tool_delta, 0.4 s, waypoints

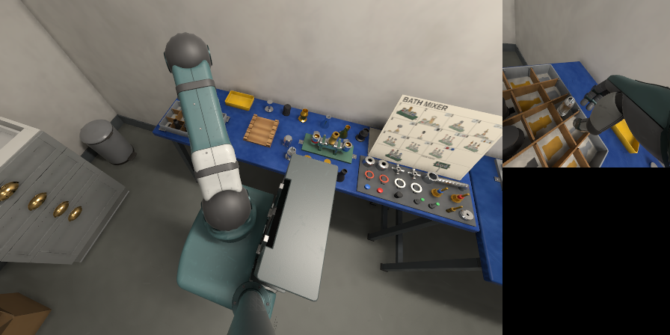R -260 744 755, -14 99 -1, -10 0 99, 29, tips 15 25 124, 21 69 125, 4 69 125. Base. Head -71 62. Camera 856, 0 88 47, 100 0 0

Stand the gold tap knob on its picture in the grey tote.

R500501500500500500500t500500500i500500500m500500500 B502500416 E501500
